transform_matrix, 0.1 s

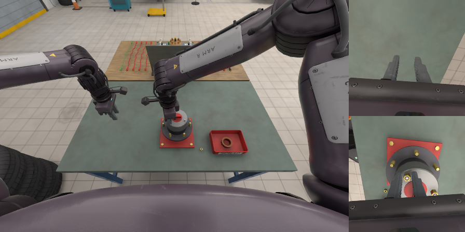R 456 27 183, 0 0 -100, 98 19 0, 19. L 479 288 193, 0 0 -100, -100 -9 0, 30. Base. Head 0 55. Camera 128 2 686, 57 0 -82, 0 -100 0
right matrix: -0.190 0.982 -0.002 0.456 0.982 0.190 -0.005 0.027 -0.004 -0.002 -1.000 0.183; gripper: 0.019
left matrix: 0.089 -0.996 0.000 0.479 -0.996 -0.089 0.000 0.288 0.000 0.000 -1.000 0.193; gripper: 0.030
base: 0.000 0.000 0.000
head: -0.001 0.961

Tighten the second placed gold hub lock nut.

right matrix: -0.642 0.767 0.000 0.456 0.767 0.642 -0.006 0.027 -0.005 -0.004 -1.000 0.182
left matrix: 0.089 -0.996 0.000 0.479 -0.996 -0.089 0.001 0.288 -0.001 0.000 -1.000 0.193
head: 0.001 0.962
